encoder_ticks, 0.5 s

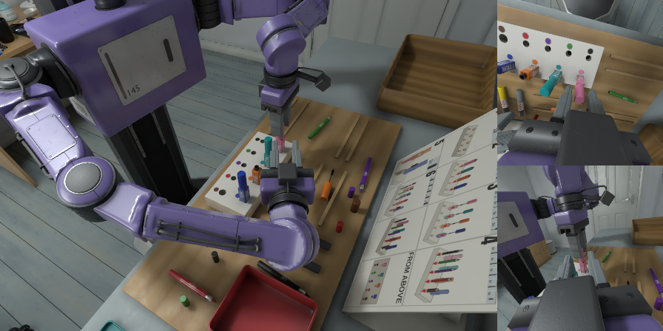R joints 76 12 95 45 28 -119 -58, 510 39 168, -64 77 0, 77 64 0, 30. L joints 88 44 100 115 -45 -122 -53, 432 124 131, 0 0 -100, -23 97 0, 30. Torso joints 657. Base. Camera 773 -312 610, -49 46 -74, 74 67 -7
2908,2182,3134,2555,2366,689,1390,30,3051,2551,3183,3361,1532,660,1439,30,657,0,0,2048

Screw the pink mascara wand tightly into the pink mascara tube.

2907,2181,3134,2554,2366,688,1390,30,3197,2556,3029,3362,1527,796,2190,30,657,0,0,2048
